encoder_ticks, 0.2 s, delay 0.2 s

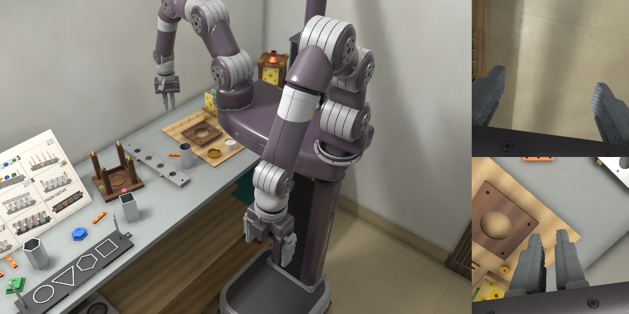R joints 98 38 36 82 2 23 32, 5 -587 195, 1 -1 -100, 74 -67 1, 16. L joints 4 15 24 112 0 29 -4, 388 208 332, 0 0 -100, 0 100 0, 94. Torso joints 897. Base. Camera 872 541 1108, -57 -51 -65, -66 75 -1
3167,2483,2459,2986,2070,2308,2410,16,2089,2215,2325,3323,2048,2379,2007,94,897,0,0,2048

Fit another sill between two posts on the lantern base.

3342,2527,2428,2930,2056,2354,1993,16,2088,2214,2325,3323,2047,2379,2008,94,897,0,0,2048
